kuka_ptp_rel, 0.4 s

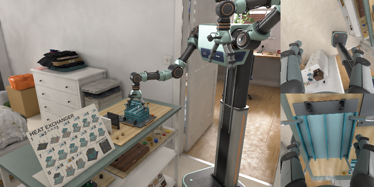R joints 31 -1 63 0 -94 56, 582 -231 105, 0 0 -100, 56 -83 0, 126, tips 0 -81 142, 12 80 143, -12 80 144. L joints 9 132 122 -49 77 -66, 364 370 535, 0 0 -100, 0 -100 0, 126, tips 0 75 145, 12 -74 147, -12 -74 147. Torso joints 917. Base. Camera 1075 1209 759, -32 -89 -33, -94 35 -3

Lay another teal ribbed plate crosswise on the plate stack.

R: PTP_REL {A1 -0.05, A2 0.43, A3 7.21, A4 0.33, A5 -7.18, A6 0.80}
L: PTP_REL {A1 0.07, A2 -0.06, A3 0.05, A4 -0.04, A5 0.05, A6 0.06}
